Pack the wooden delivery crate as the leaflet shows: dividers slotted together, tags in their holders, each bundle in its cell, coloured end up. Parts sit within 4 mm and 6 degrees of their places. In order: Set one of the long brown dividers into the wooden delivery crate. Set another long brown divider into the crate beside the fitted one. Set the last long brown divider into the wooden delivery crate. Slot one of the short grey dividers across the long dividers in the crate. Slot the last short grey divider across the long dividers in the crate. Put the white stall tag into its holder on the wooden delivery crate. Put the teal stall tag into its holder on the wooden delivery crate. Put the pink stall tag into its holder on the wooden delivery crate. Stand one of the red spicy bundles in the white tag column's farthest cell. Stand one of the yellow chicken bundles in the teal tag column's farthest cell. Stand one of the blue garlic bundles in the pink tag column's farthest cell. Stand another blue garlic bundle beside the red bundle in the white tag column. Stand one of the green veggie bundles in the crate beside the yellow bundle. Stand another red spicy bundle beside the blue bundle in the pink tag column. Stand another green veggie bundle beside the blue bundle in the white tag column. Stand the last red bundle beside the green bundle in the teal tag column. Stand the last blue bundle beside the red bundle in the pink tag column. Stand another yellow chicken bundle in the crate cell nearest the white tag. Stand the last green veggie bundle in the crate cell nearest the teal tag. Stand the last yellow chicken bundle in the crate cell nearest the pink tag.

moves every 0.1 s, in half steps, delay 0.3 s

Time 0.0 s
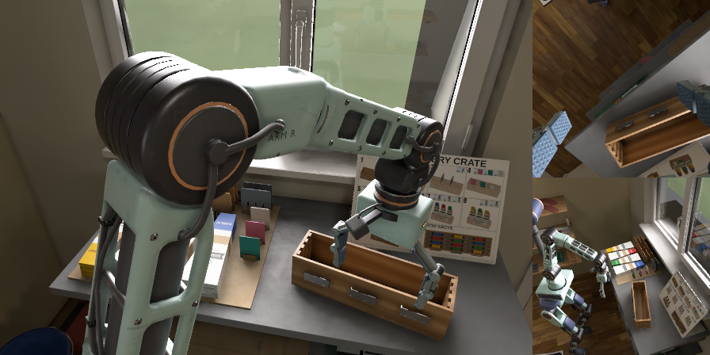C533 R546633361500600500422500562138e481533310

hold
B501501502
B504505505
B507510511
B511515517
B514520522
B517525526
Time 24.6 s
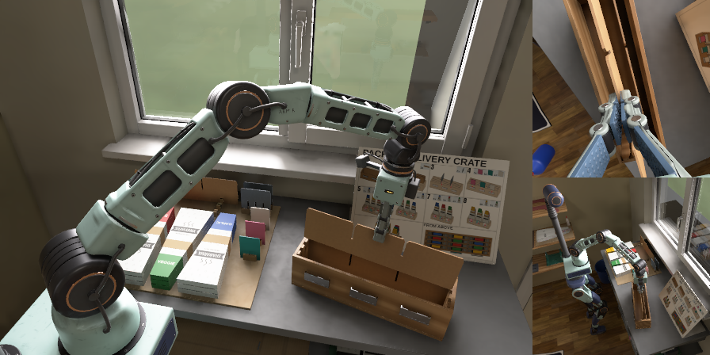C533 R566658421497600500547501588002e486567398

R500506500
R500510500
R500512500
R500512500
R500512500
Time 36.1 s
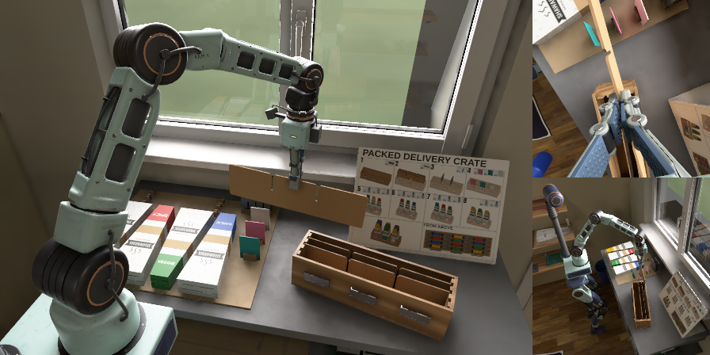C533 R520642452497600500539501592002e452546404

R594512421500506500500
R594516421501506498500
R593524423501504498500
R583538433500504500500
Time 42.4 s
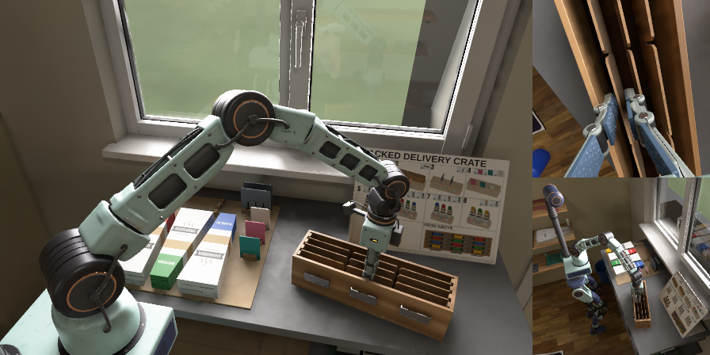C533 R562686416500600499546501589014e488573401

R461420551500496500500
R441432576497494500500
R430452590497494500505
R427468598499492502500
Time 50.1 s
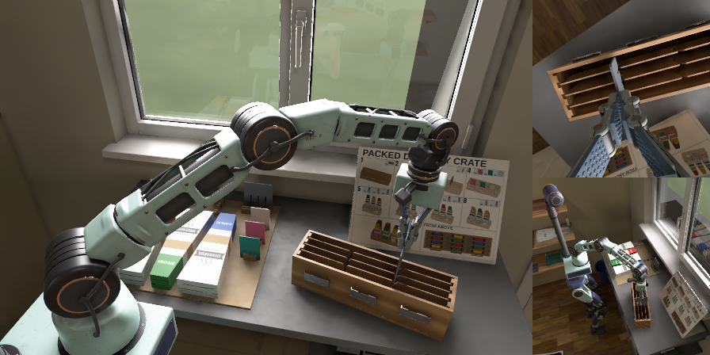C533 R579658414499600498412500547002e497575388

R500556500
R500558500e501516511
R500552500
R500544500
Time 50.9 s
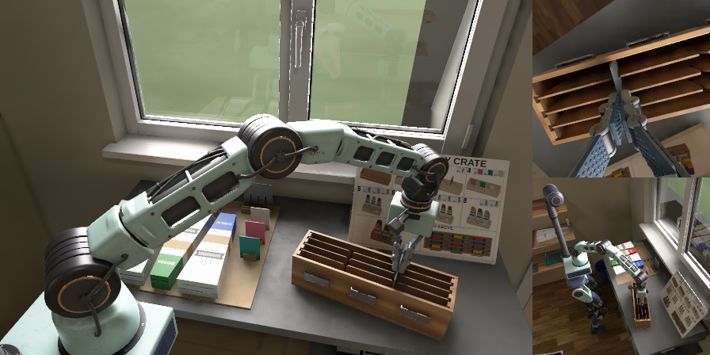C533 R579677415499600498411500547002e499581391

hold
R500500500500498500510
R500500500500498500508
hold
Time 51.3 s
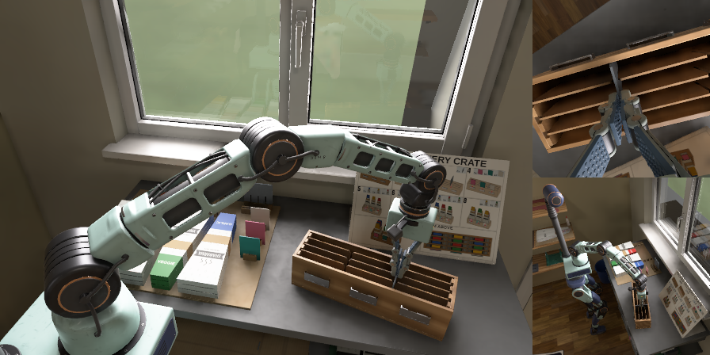C533 R579681414500600498411500546002e500582391

R500502500
hold
hold
hold
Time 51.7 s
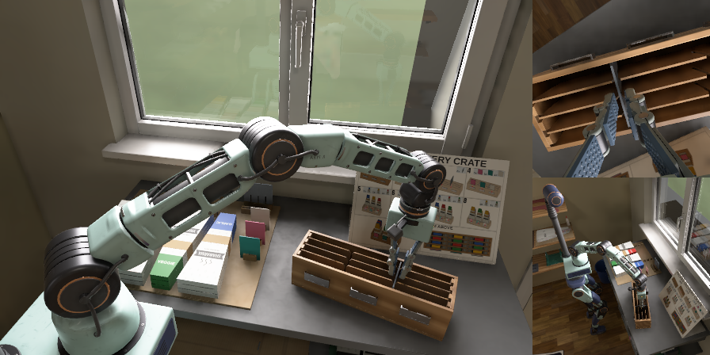C533 R579680414500600498411500546014e499582391

R499474502500504500500
R493446509500508500500
R469430537500516500500
R444432563499526502500
R427444580499530502500
R421456588499532502503
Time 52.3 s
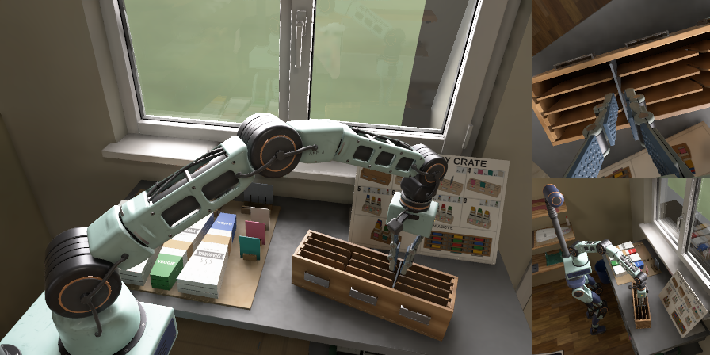C533 R578675415500600499412500548014e498579391

R419468589499534502500
R417474590500534500505
R416478592500534500500
R417480590499536502500
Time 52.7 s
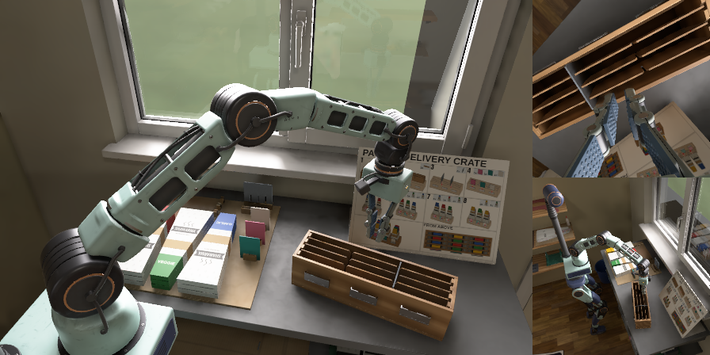C533 R564662431499600499425501566014e487569399

R419484589500536503503
R420486590502534501505
R416488592502536501500
R416490592500536500500
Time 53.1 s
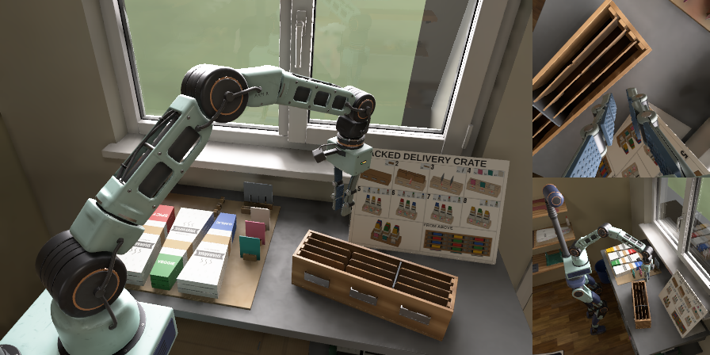C533 R546657452500600498445501584019e475563408

R416494592500534500500
R417498590503534500505
R415500593503536500500
R415504593503534500500
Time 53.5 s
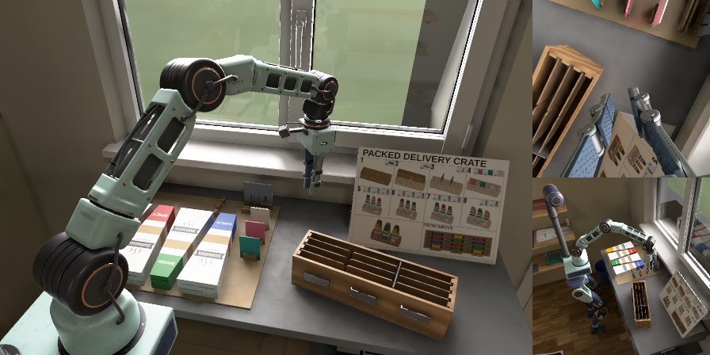C533 R528654472500600499470501595024e465563416

R416510592503532500500
R419520589502532501500
R427534585502532501500
R437550578503528500500
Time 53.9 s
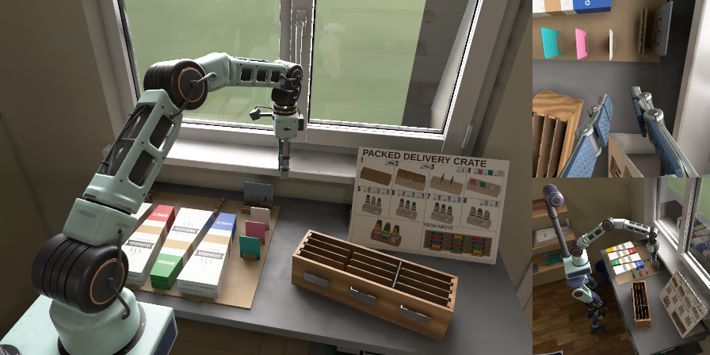C533 R510654492501600501495499600029e455567425

R462554549503518500500
R486548522
R502528504
R504510501
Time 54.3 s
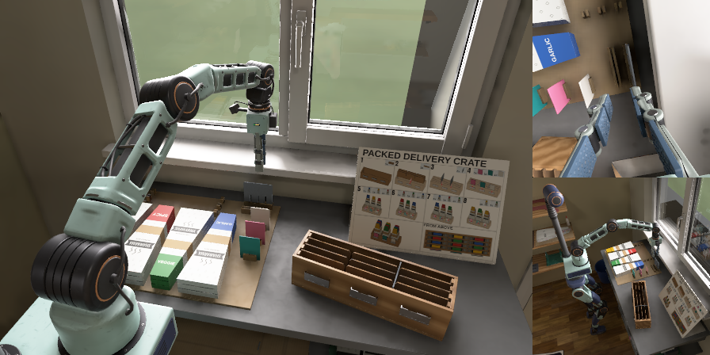C533 R494661511501600501518499598029e449579435

hold
R500500500
R500502500500500500486
R502512504
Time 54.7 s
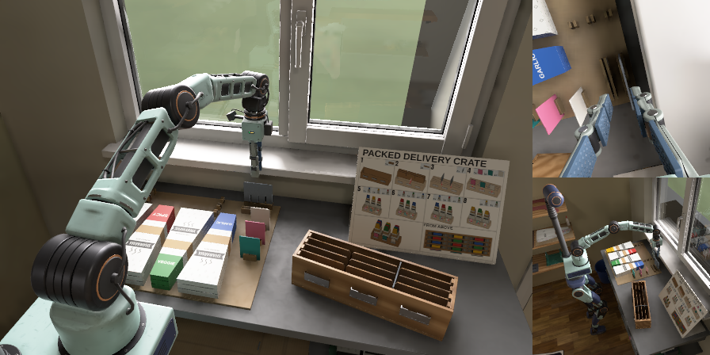C533 R492668514502600502521498598029e449584437

R504526508
R502546507
R501556506
R500548503
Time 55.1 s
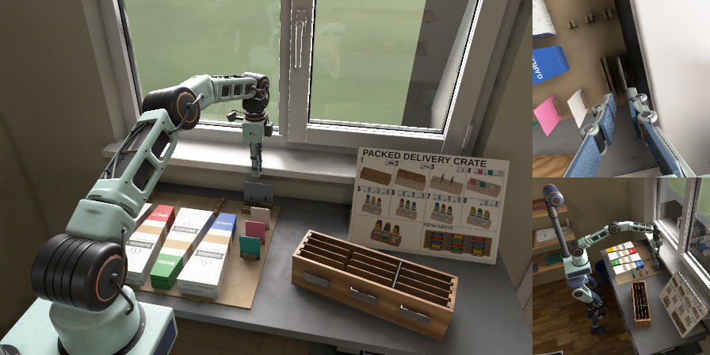C533 R492670515502600502521498598015e449585437

R502532501
R500520500
R500514500500500500485
R500508503
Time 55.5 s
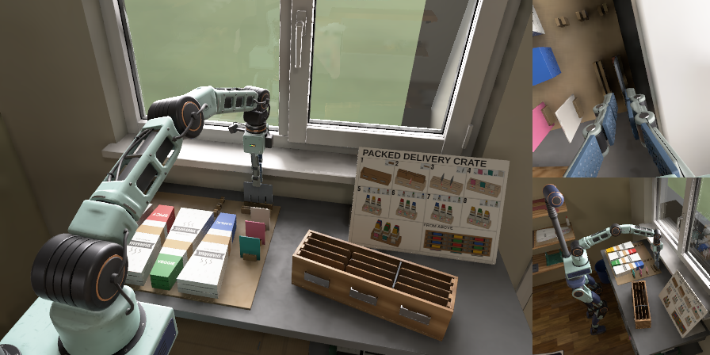C533 R493680516502600502521498598015e450590439

R501502506
hold
hold
hold
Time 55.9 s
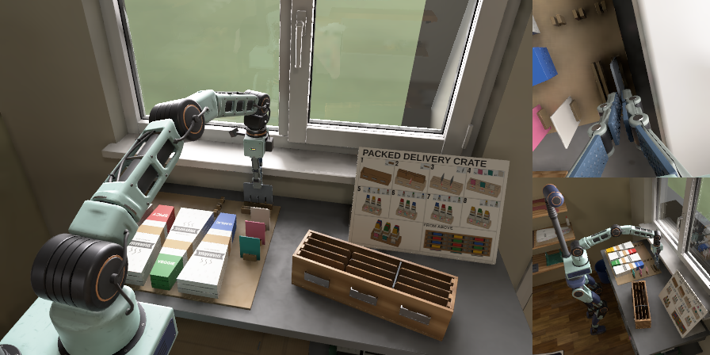C533 R493683516502600502521498598002e451592440

hold
hold
R500472500
R501440498
R499406494
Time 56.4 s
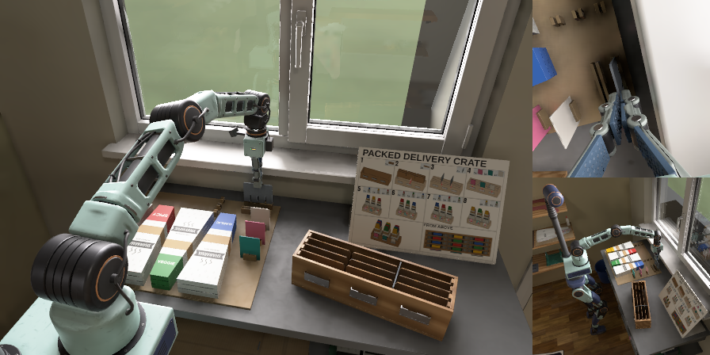C533 R493683516502600502521498598002e451593440

R500392487
R508386473500492500500
R522396459497482500500
R541424438497472500500
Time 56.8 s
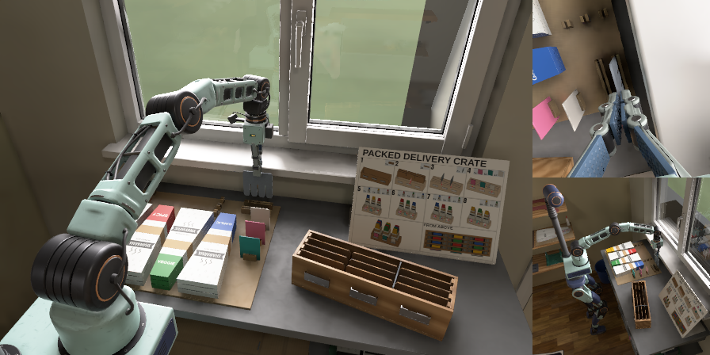C533 R493668516502600502521498598002e450587438

R557446420497464500500
R564462408497460500500
R567470408497460500500
R568478406496460502500
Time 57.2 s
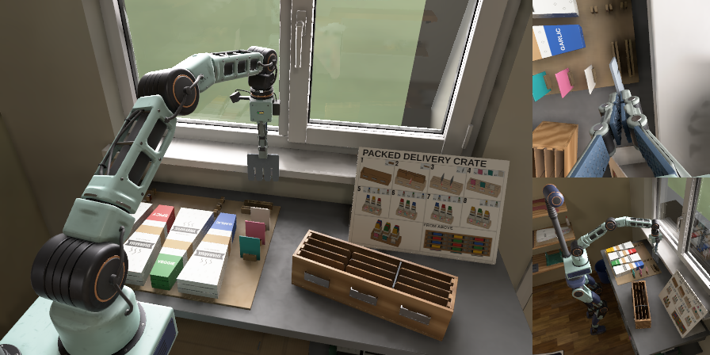C533 R499648504501600502505498600002e451573431

R570482407497460500500
R571486406497458500500
R568488406497458500500
R569492404497460500500
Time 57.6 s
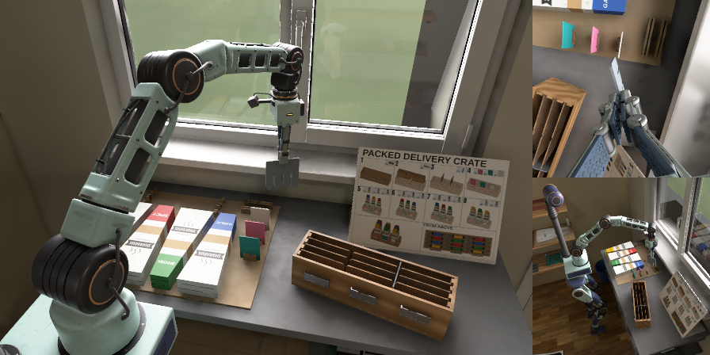C533 R514642484500600500475500597002e456561419

R570496403498460499500
R569502404500460500500
R569506404500460500500
R568514406498460499500
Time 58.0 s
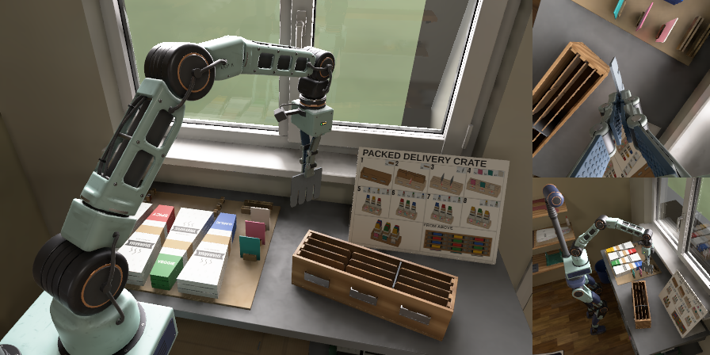C533 R528640463499600499447500585002e462555409

R566524409498460499500
R561540415498462499500
R551556428498466499500
R530558458500476497500e522514494
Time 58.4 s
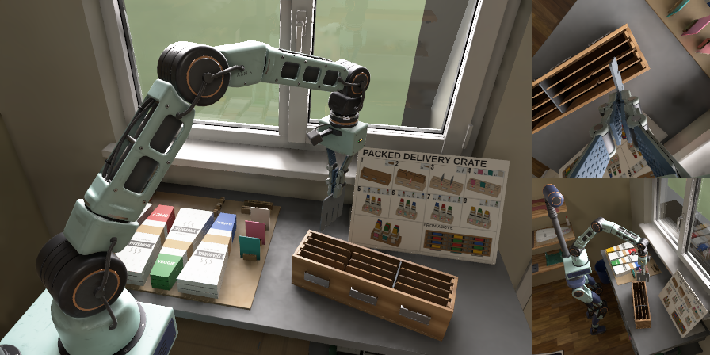C533 R543642442499600499424500565002e469552399

R510548487501490498500e508512506
R500528500e502506507
hold
hold
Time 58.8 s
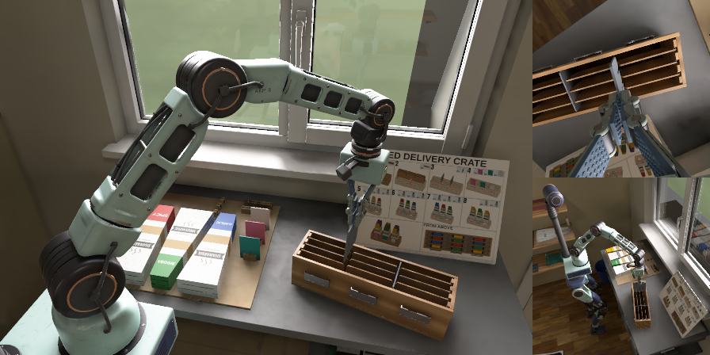C533 R552653429500600499412500547002e476555394

hold
R500506500
R500510500
R500514500
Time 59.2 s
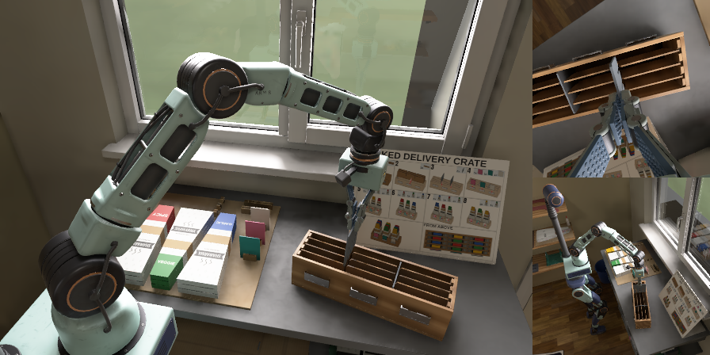C533 R552655429500600499412501547002e477556395

R500516500
R500522500
R500526500
R498538499
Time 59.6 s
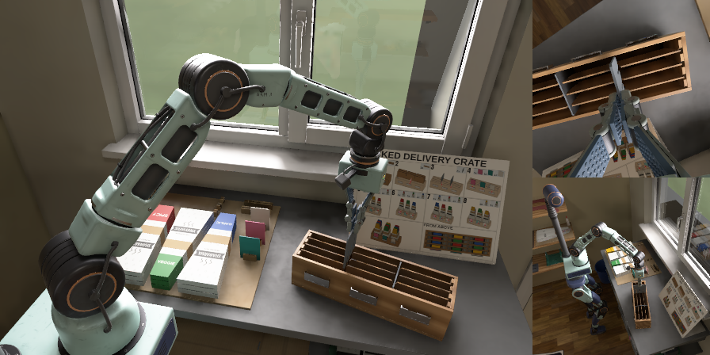C533 R552658429500600499412500547002e477556396

R500548500
R500556500
R500556500
R500552500
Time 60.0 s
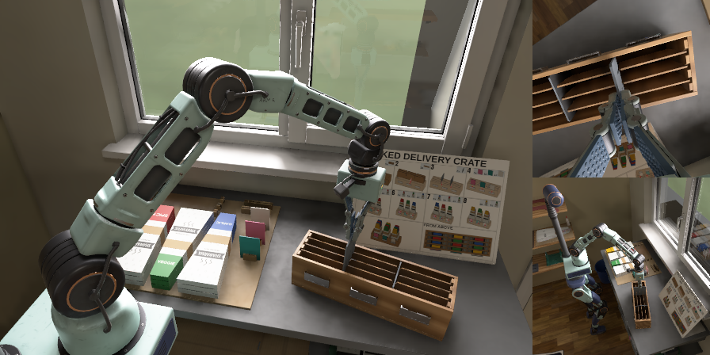C533 R552665429500600499412500547002e479558397

R500542500
R500532500
R500524500
hold
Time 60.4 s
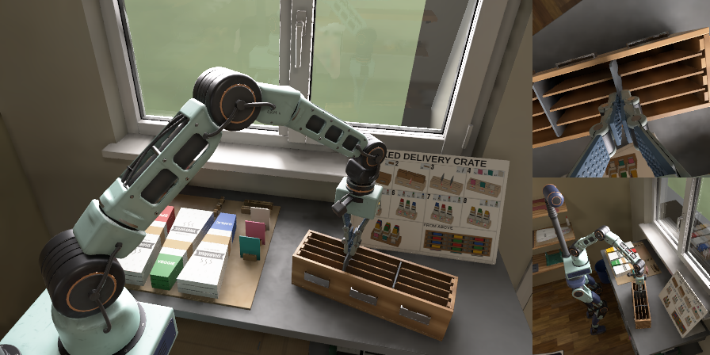C533 R552677429500600499411500547002e482563399

hold
R500500500
hold
R500500500500500500510
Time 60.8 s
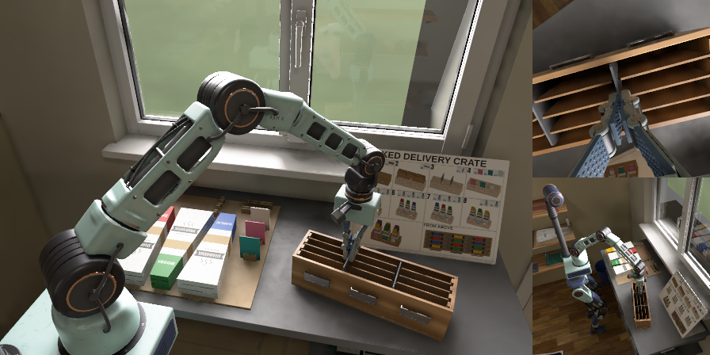C533 R552681429500600499411501547002e483565399

R500500500500500500508
hold
hold
hold
hold
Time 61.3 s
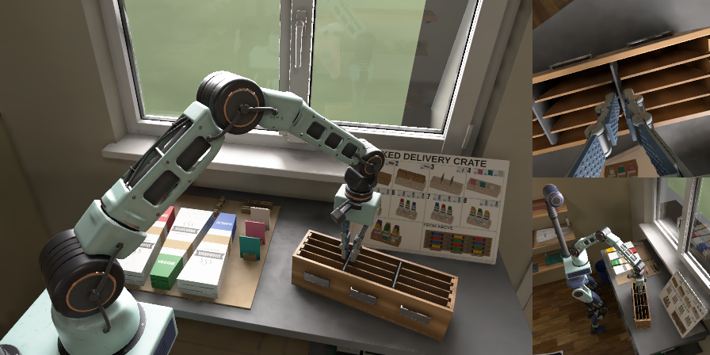C533 R552680429500600499411501547014e483565399

hold
R499474502500504500500
R492446507500510500500
R471428528500524500500
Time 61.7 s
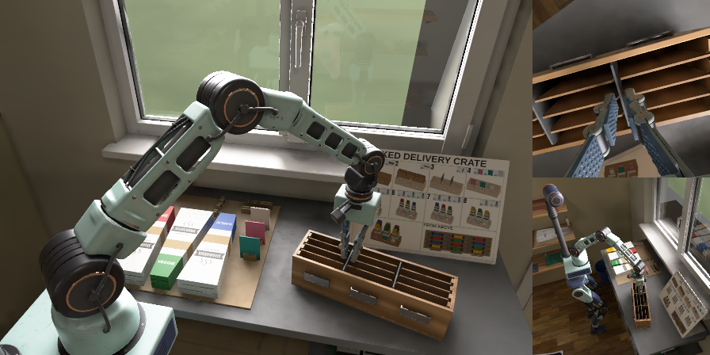C533 R552680429500600499411501547014e483565399

R448432551500540500504
R432444571500546500500
R423458577500548500509
R417470580500548500500
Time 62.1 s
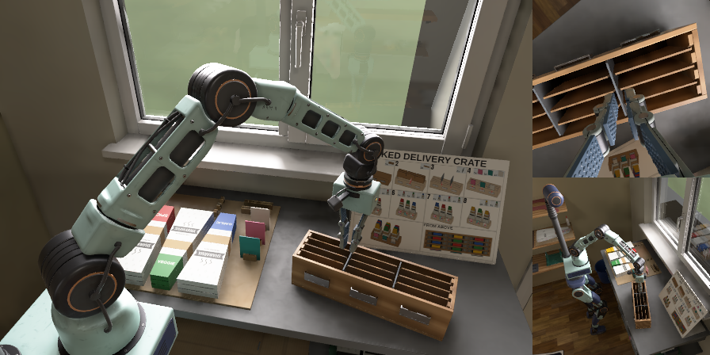C533 R549671431500600499416501555014e479560399

R417476580499548502506
R416484582499548502500
R418492583500546500506
R418500583500546500500
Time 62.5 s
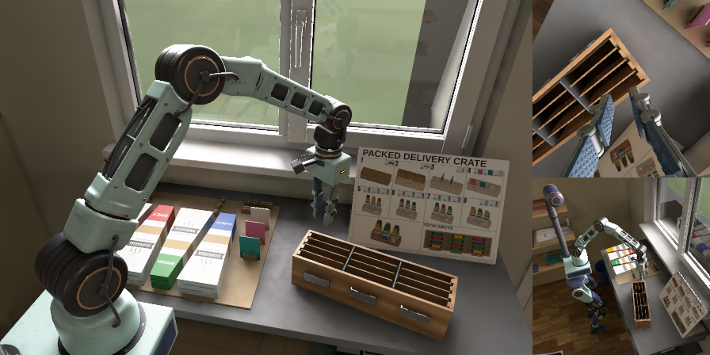C533 R534661448501600500441501580025e465554405

R415506583500548500507
R420516580500548500500
R423528580502548501500
R435546571502548501500
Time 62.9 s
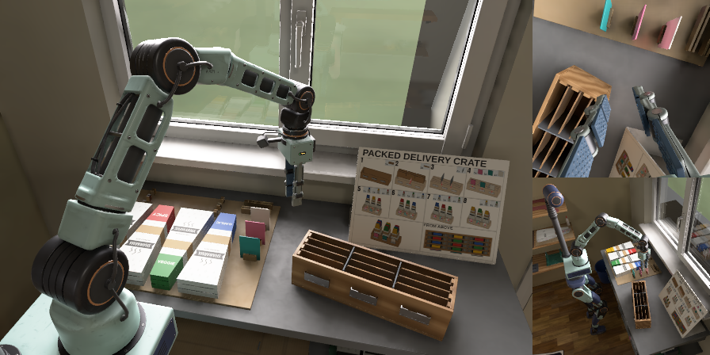C533 R515658466501600499473501596036e454554413

R443560560502544501500
R466560534500530500500
R487552513500514500500
R499530502
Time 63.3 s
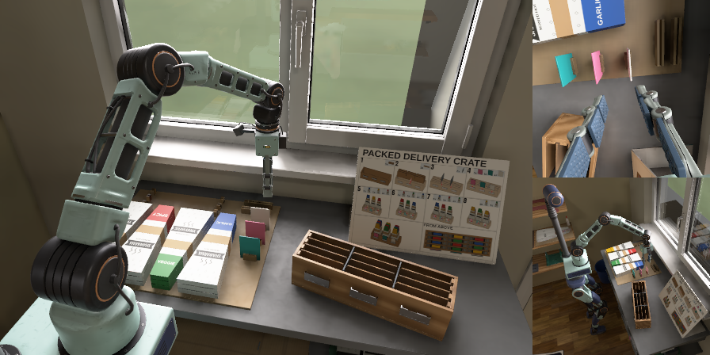C533 R499664483501600499509501600042e446560423

hold
hold
hold
R502524501502500501482
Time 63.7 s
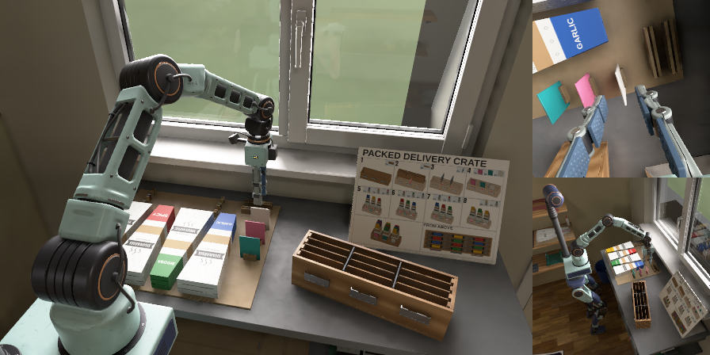C533 R495675488501600498523502597042e444567429

R502548501
R501556498
R501548498
R500536500
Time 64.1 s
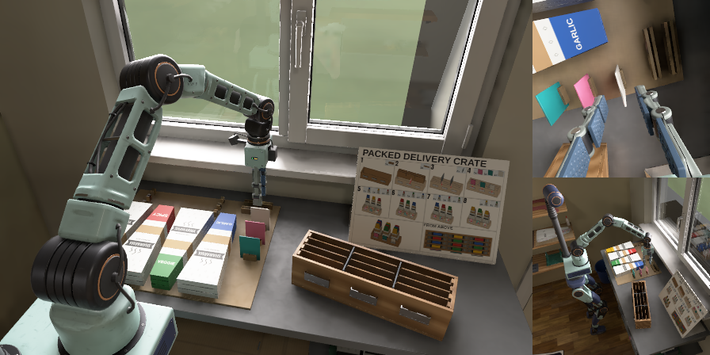C533 R495677488501600499523501597039e444567429

R500530500
R500516500
hold
hold
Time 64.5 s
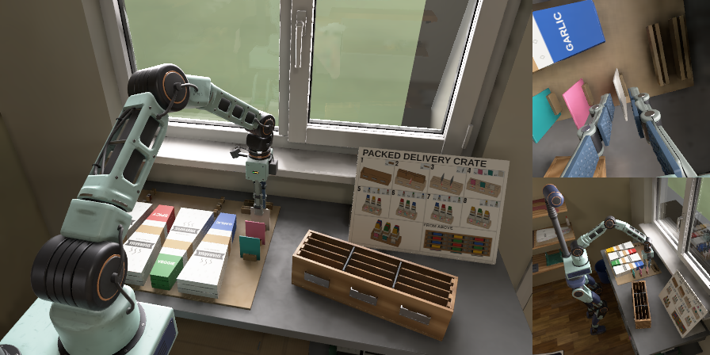C533 R495688488500600499523501597024e446572432

R500500500500500500476
hold
hold
hold
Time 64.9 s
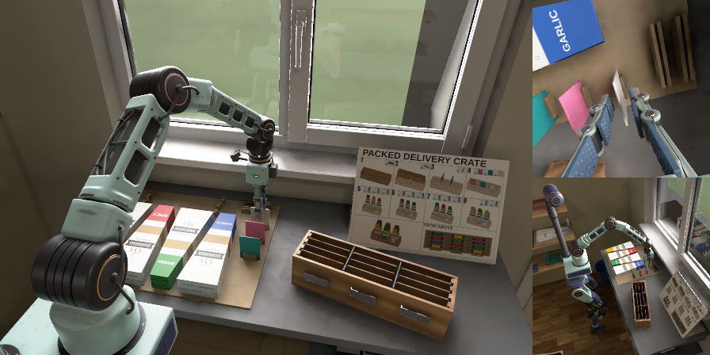C533 R495690488500600499523501597024e446573432

hold
hold
hold
hold
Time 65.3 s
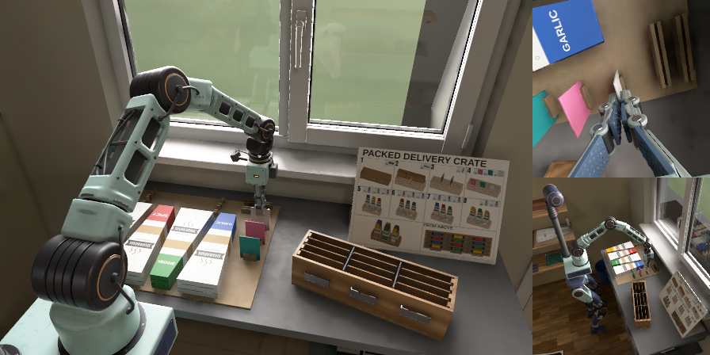C533 R495690488500600499523501597002e446573432

R500470500
R504438495
R526416477498500499500
R550416452498502499500
